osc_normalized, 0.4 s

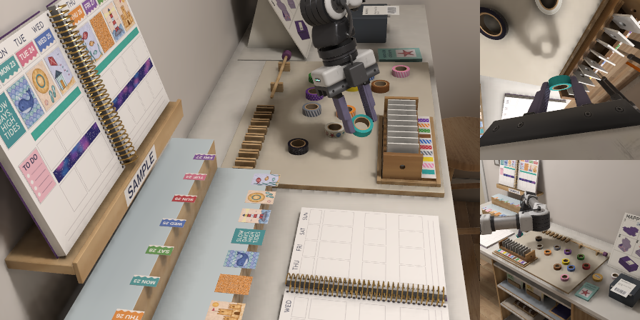R 636 137 101, -33 8 -94, -63 -76 16, 41. Camera 442 1105 647, 35 -77 -53, -93 -37 -8

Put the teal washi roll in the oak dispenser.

[-0.193, 0.075, 0.116, -0.380, -0.309, -0.318, 0.33]
